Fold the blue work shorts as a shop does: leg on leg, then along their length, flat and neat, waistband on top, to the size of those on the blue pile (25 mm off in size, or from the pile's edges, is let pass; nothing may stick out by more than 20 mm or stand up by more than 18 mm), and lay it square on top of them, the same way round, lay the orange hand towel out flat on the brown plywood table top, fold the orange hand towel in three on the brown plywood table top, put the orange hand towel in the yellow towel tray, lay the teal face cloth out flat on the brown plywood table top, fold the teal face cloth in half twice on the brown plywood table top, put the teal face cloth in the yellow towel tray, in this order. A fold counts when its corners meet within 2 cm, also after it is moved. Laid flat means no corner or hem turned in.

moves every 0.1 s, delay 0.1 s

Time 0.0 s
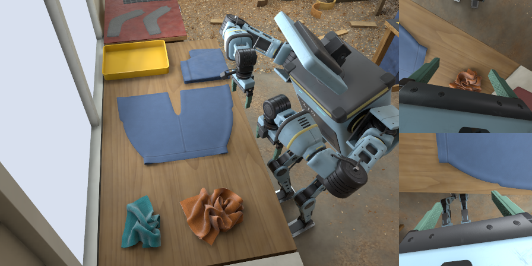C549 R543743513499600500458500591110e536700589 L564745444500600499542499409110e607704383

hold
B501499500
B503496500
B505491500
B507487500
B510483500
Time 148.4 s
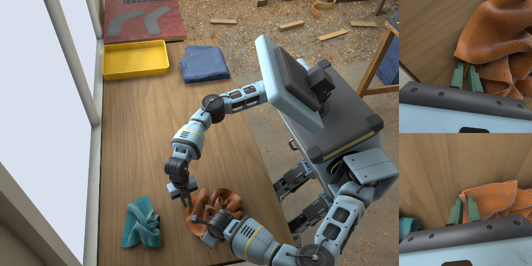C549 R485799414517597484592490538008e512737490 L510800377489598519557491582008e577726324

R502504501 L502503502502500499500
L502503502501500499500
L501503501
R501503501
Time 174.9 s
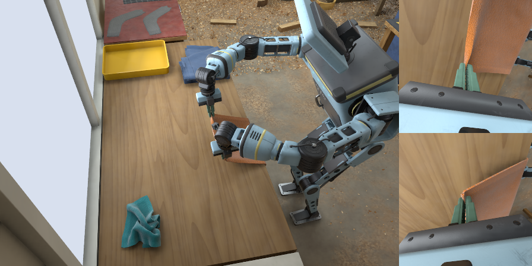C549 R511780522514597482597490521004e559727587 L525781459505597522597490521004e594724419

hold
hold
hold
hold
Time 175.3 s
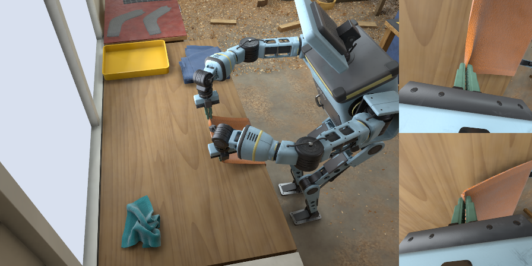C549 R510782522514597482597490521004e559728584 L523783458505597522597490521004e593725421

L500500500501500499500
hold
hold
hold
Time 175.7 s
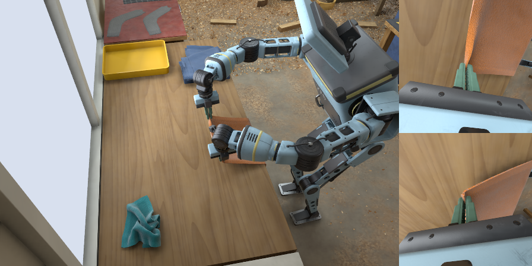C549 R510782522514597482597490521004e559728584 L523783458506597523597490521004e593725421

hold
hold
hold
hold
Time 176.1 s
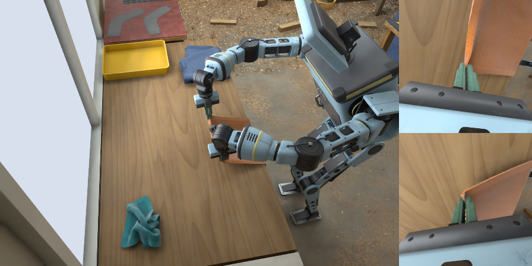C549 R510782522514597482597490521004e559728584 L523783458506597523597489521004e593725421

hold
hold
hold
B502500500
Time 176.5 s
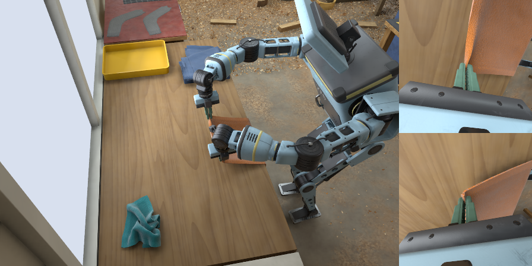C549 R510782522514597482597490521004e559728584 L523783458506597523597489521004e593725421

B509500500
B520501500
L498501499 B533501500
B544502500
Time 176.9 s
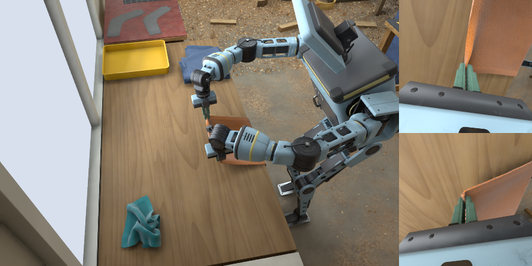C549 R505782521514597481597490521004e555728584 L519782457505597523597490521004e589725421

R497502499 B553502501
B559502501
B563502501
B564502500
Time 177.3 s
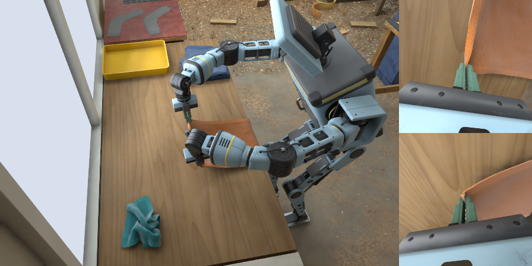C549 R481782515514597482597490521004e533728578 L495783451505597523597490521004e568725415

B564502500
B560502500
B554502501
B545502501
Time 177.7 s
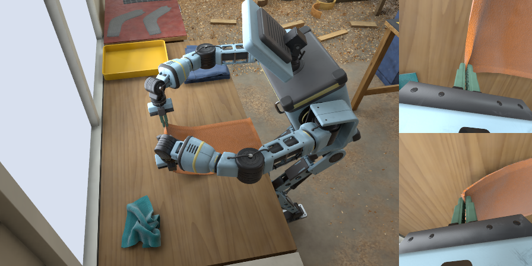C549 R454782509514597482597490521004e506728571 L468783445506597523597489521004e541725409

B537501500
B525501500
B513500500
hold
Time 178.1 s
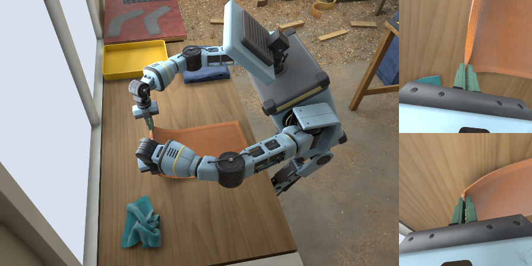C549 R440783505515597482597489521004e490728567 L454783441506597523597489521004e525725405

hold
hold
hold
hold
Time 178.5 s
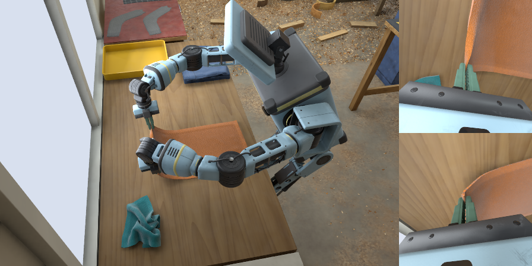C549 R441782505514597482597490521004e489728567 L455783442505597523597490521004e524725405

hold
hold
hold
hold
R498503500 L498503499
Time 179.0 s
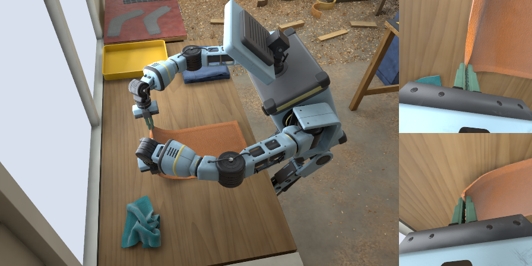C549 R440782505514597482597490521004e489728567 L454783442506597523597490521004e524725405

R496506499 L496506499
R493510498 L493510499
R491512498 L492513499
R491514498 L491514498
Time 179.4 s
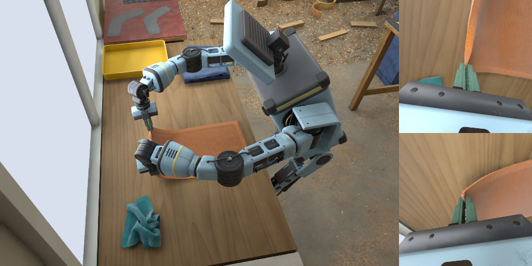C549 R438785505514597482597490521004e489729565 L453785441506597523597489521004e523727407

R492514499 L491514498
R492514498 L491514498499500501500
R491514498500500501500 L491514498
R491514498 L491514497
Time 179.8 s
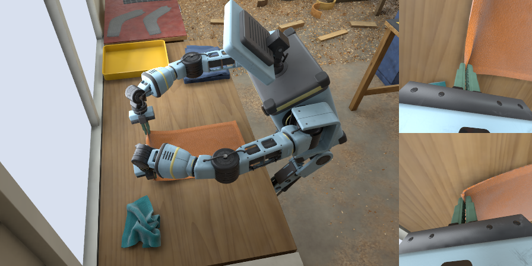C549 R435791504515597482597490522004e490732558 L449792440505597522597490521004e521730412

R491513498500500501500 L492514498500500501500
R493511498 L494511499
R495508499 L496508499
L498504500
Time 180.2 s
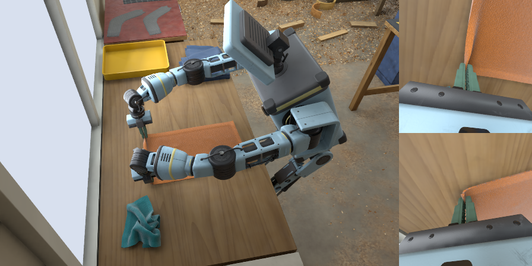C549 R431796503513597481597491522004e492735548 L445797439504597522597491521004e519733418

R500501500 L499501500
hold
hold
hold
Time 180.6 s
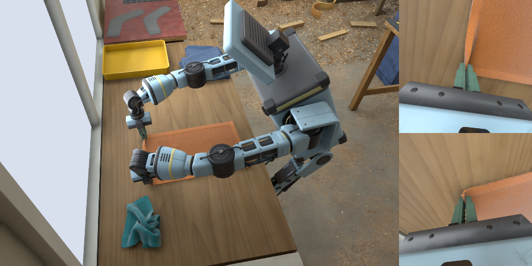C549 R431797503513597481597491522004e494735544 L445798439504597522597491521004e518734420

R499499500500500502510 L499499500500500502510
R498498499499500504520 L498498499499499503520
R497497500499500504500 L497497499499499503500
R497497500499500504512 L497497500499500504513
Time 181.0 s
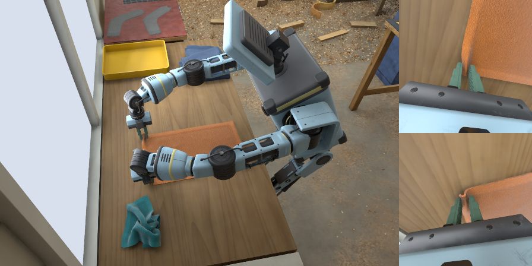C549 R430797503510598481597494522024e492735550 L444798439501598521597494522023e519733418

R497497499499500504500 L497497499499500504500
R498497499499500503500 L497497498500500503500
L498498500500500502500
hold
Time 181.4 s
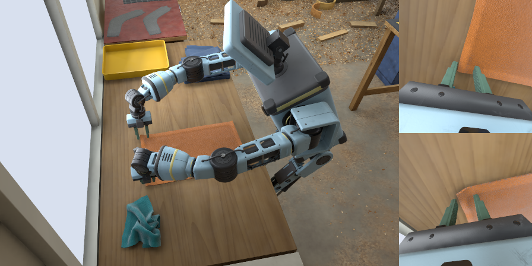C549 R429796503505598480598500522036e491734555 L443797439496598521598499522036e520733415

hold
L500500499
hold
hold
